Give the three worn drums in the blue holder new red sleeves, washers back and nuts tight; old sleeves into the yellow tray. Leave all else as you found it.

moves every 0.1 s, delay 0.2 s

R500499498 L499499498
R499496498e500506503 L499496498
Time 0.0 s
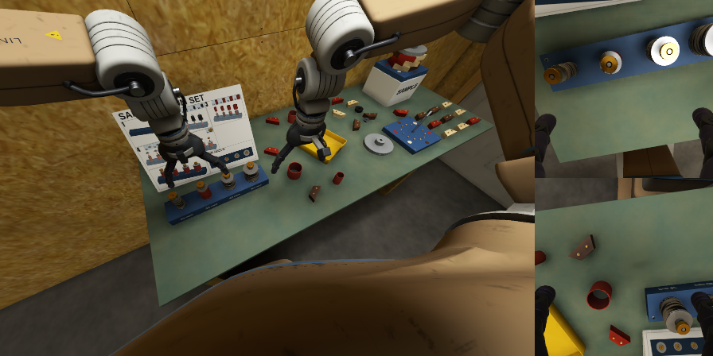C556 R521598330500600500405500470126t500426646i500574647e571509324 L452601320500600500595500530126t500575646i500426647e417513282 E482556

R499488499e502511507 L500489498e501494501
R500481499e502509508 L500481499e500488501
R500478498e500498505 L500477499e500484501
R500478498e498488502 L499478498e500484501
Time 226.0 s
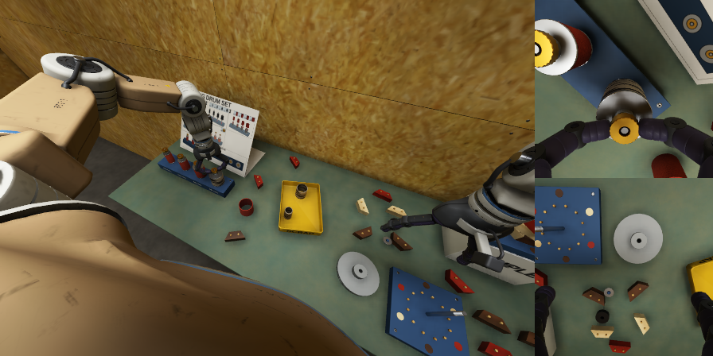C551 R583597284500600500412500547126t500426646i500574647e617517245 L446637368500600499589500547020t500519630i500483630e413538335 E528551

L500498498500444501500e503504501
L500498498500444501500
L501498499500443500500
L500498499500443500500
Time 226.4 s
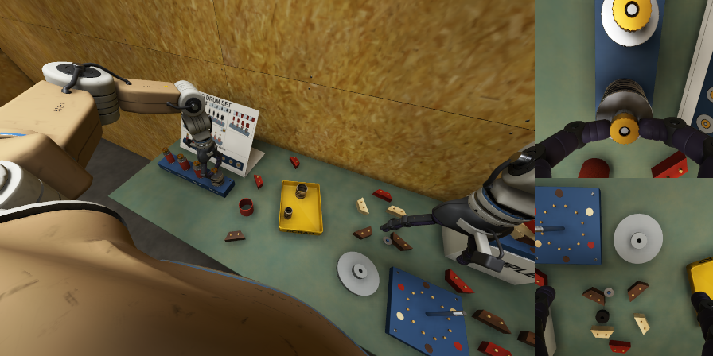C551 R583597284500600500412500547126t500426646i500574647e616517245 L445637368500600500527500596020t500519630i500483630e412541335 E528551

L500498499500445500500
L500498498500445500500
L500498498500444500500
L500498499500445500500
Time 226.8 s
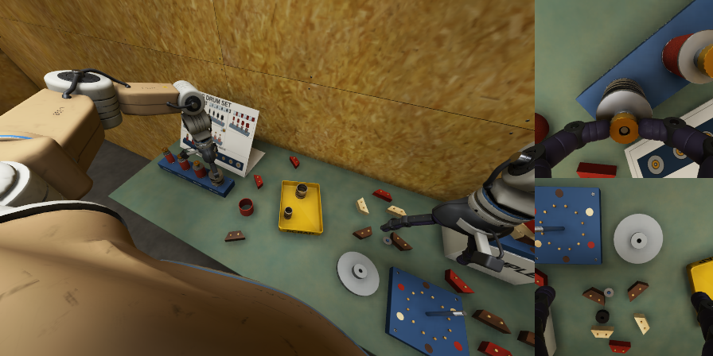C551 R583597284500600500412500547126t500426646i500574647e616517245 L446637368500600500446500584020t500519630i500483630e411544334 E528551

L500498499500444500500e503502501
L500498498500444500500
L500498498500445500500
L500499498500444500500e503500501
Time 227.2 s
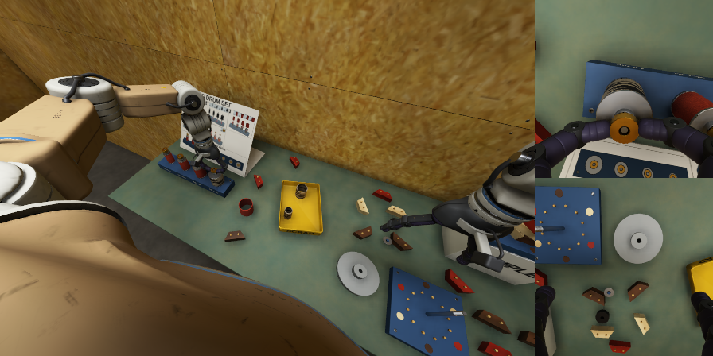C551 R583597284500600500412500547126t500426646i500574647e616517245 L446636369500600500402500518020t500519630i500483630e410546334 E528551

L500498499500443500500
L500498498500443500500e504499502
L500498498500445500500
L500498498500445500500e503499501
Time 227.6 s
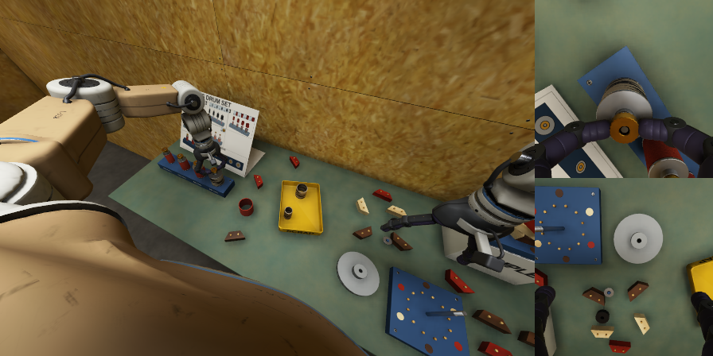C551 R583597284500600500412500547126t500426646i500574647e616517245 L445636368500600500421500439020t500519630i500483630e410546334 E528551

L500498498500444500500t500496498i500508496
L500498498500445500500t500499499i500503499
L500498498500451500500t500501500i500499500e503504500
L500498498500490500500t500503500i500497500
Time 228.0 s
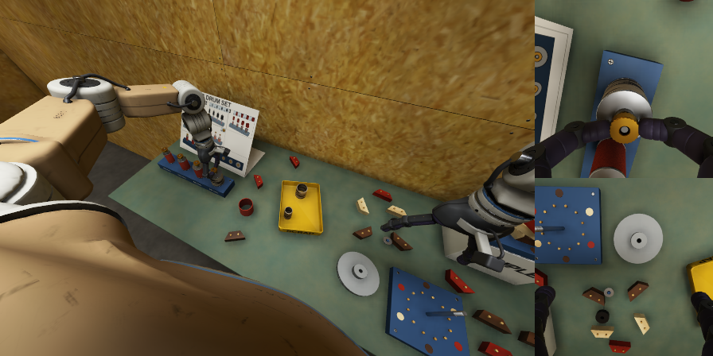C551 R583597284500600500412500547126t500426646i500574647e616517245 L445636368500600500491500400020t500519630i500482631e411546334 E528551

L501498498500532500500t500505500i500495500
L501498498500552500500t500506500i500493500
L501498499501556499500t500503500i500495500e503493503
L500498499500555499500
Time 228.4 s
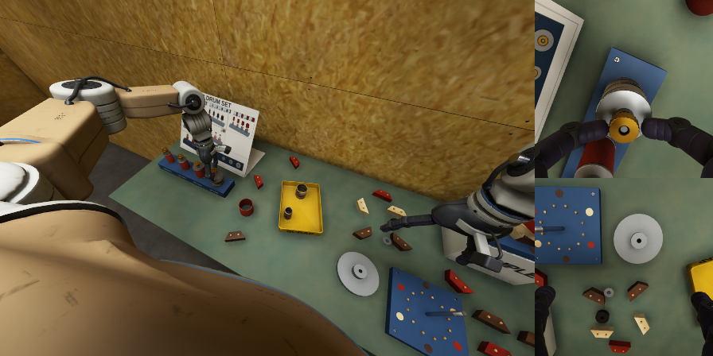C551 R583597284500600500412500547126t500426646i500574647e616518245 L445637368500600500487500401029t500524630i500478631e411547334 E528551

L500498498500556500500
L500499498500556500500
L501498498500556500500
L501498498501556500500
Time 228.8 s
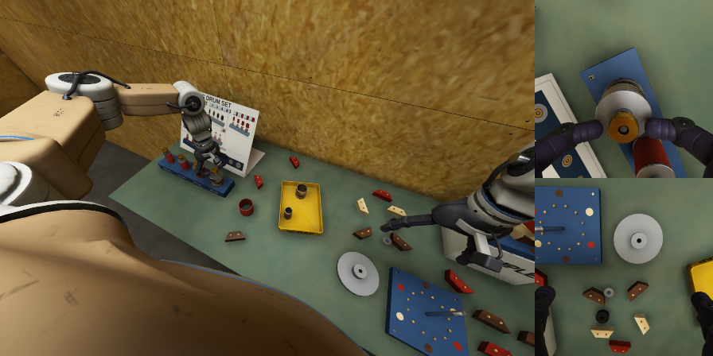C551 R583597284500600500412500547126t500426646i500574647e616518245 L445637368500600500425500434035t500526630i500475631e411544334 E528551

L500498498500555500500e505491502
L500498499500556500500
L500498499500556500500
L500498498501555500500
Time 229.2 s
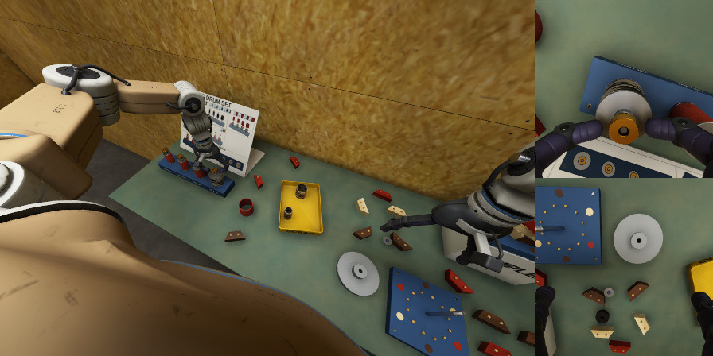C551 R583597284500600500412500547126t500426646i500574647e616517245 L445637368500600500402500522035t500526630i500474631e411542335 E528551

L500498498501554500500
L500498498500556500500
L501498498500556500500e508491504
L501498499501555500500
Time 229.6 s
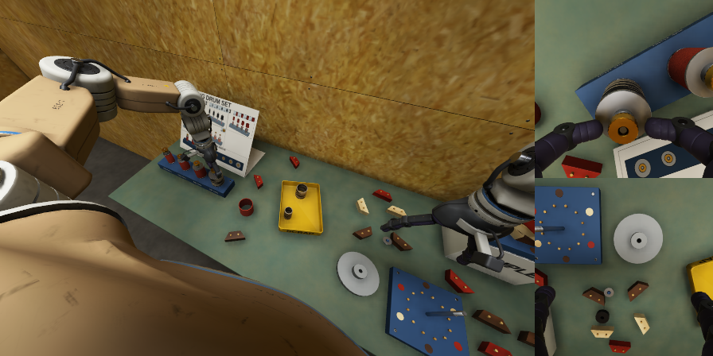C551 R583597284500600500412500547126t500426646i500574647e616517245 L445637368500600500450500586035t500526630i500474631e412539335 E528551

L501498499501556500500
L500498498500555500500e504500502
L500498498500556500500
L500499498500555500500e504501502
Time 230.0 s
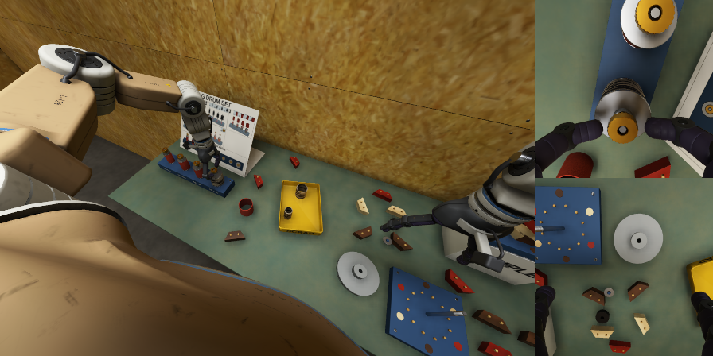C551 R583597284500600500412500547126t500426646i500574647e616517245 L446636368500600500530500595035t500526630i500474631e414536336 E528551

L500498498501556500500
L500498498501556500500e502502500
L500498499500556500500
L500498499500556500500e503502502
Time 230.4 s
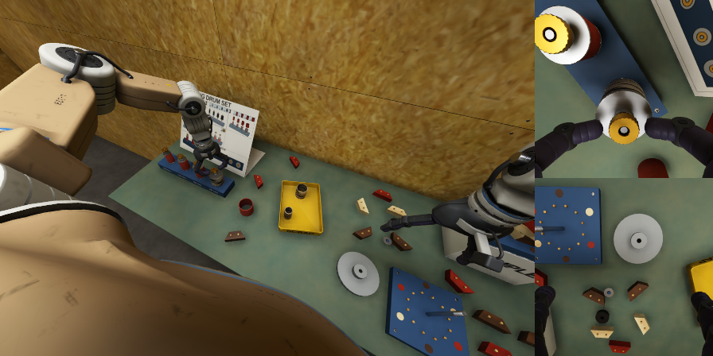C551 R583597284500600500412500547126t500426646i500574647e616517245 L445637368500600500585500552035t500526630i500474631e414535336 E528551

L501498499500556500500t500494500i500505500
L500499498500555500500
L501498498501552500500i500505500
L500498498501533500500t500498500i500505500
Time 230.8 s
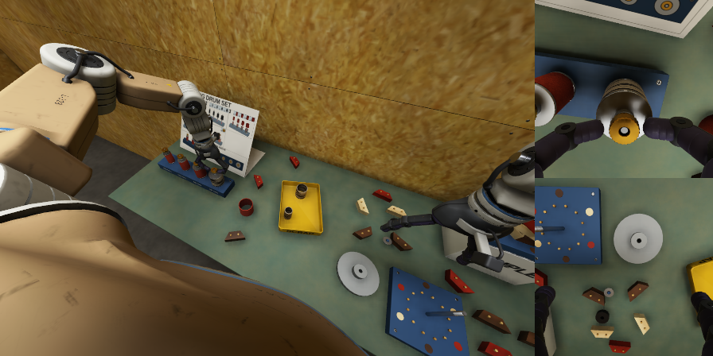C551 R583597284500600500412500547126t500426646i500574647e616517245 L445637368500600499593500463029t500523630i500477631e414535336 E528551

L500498498500513500500t500503500i500505500
Lt500502499i500502499
Lt500498498i500505497
Lt500495498i500509495
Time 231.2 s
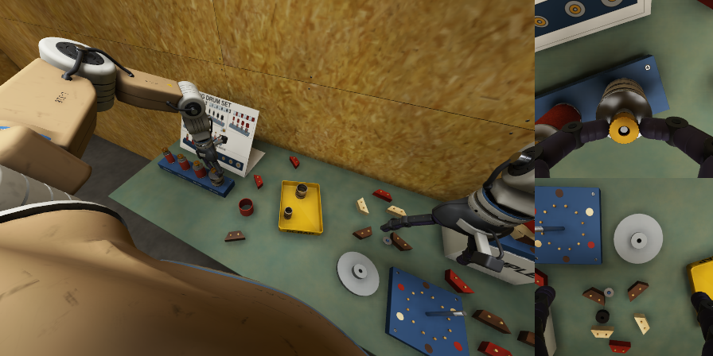C551 R583597284500600500412500547126t500426646i500574647e616517245 L445637368500600500571500429024t500522630i500481631e415534336 E528551

L501498498500499500500t500495498i500509495
L501498498500485500500t500494498i500510495
L501497498500463500500i500510496
L500497498500450500500
L500498499500445500500
